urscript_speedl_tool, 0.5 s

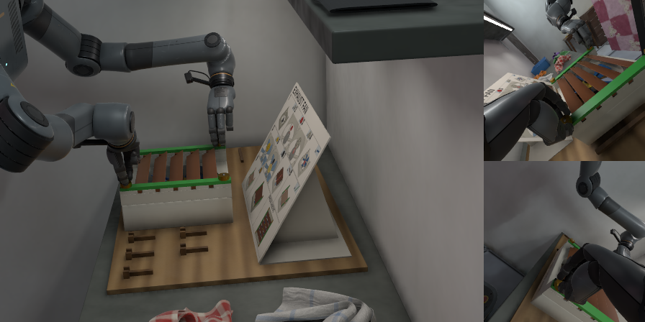R -297 599 1496, 1 99 17, -7 -17 98, 4, tips 14 37 122, 24 55 125, 6 60 125, -13 41 58. L -93 607 1744, 1 99 -15, -1 15 99, 15, tips 18 -31 122, 25 -62 124, 6 -64 124, -13 -41 60. Base. Camera 741, -2 36 93, 100 5 0

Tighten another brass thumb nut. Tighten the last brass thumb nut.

speedl(in_tool([-0.001, 0.000, -0.002, 0.01, -0.08, 0.39]), a=5) # right
rq_move(255) # right
set_thumb([0.000, 0.000, 0.000]) # right
set_index([0.000, 0.000, 0.000]) # right
set_middle([0.000, 0.000, 0.000]) # right
set_ring([0.000, 0.000, 0.000]) # right
speedl(in_tool([0.001, -0.001, 0.001, 0.00, 0.07, 0.39]), a=5) # left
rq_move(254) # left
set_thumb([0.000, -0.010, -0.004]) # left
set_index([0.000, 0.002, -0.001]) # left
set_middle([0.000, 0.005, -0.003]) # left
set_ring([0.000, -0.002, -0.002]) # left
set_base([0.000, 0.000, 0.000])
